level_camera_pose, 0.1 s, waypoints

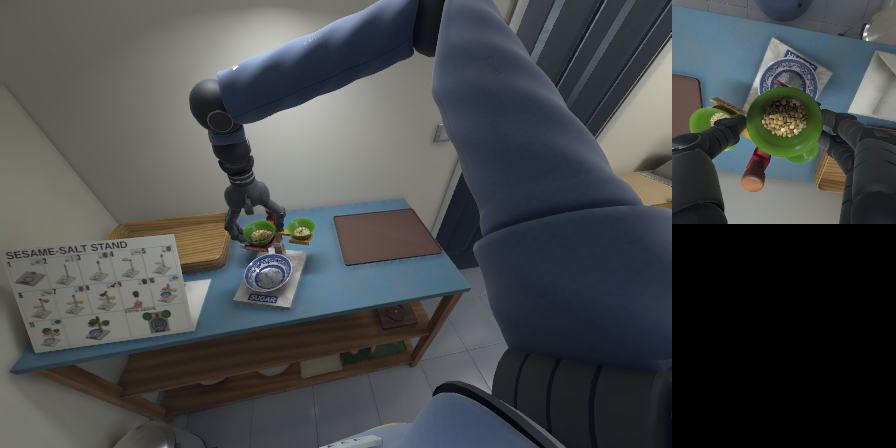R -233 454 508, -1 100 7, -96 1 -28, 90, tips 0 -60 177, 15 53 178, -15 52 178. Base. Head -22 40. Camera 703, 0 64 76, 100 0 0
R442614377499600507404501472090t500500500i500500500m500500500 B500500500 E500500

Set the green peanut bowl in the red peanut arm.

R442613377499600505404501472121t500488500i500518500m500518500 E502500
